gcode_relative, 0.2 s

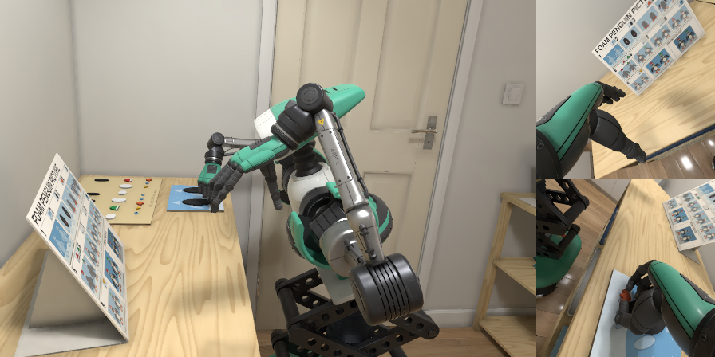R 373 -354 13, -1 1 -100, 17 99 1, 9, tips 17 30 106, 18 64 108, 7 44 66, -10 42 59, -21 41 54. L 339 330 273, 1 0 -100, -100 1 -1, 96, tips 15 12 123, 21 -106 124, 4 -106 125, -13 -107 122, -28 -104 102. Base. Camera 428 1100 561, -15 -94 -29, -99 14 7

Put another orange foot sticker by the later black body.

T1 G91 G1 X0.3 Y0.0 Z-5.5 A0.0 B0.0 C0.0 S0.0
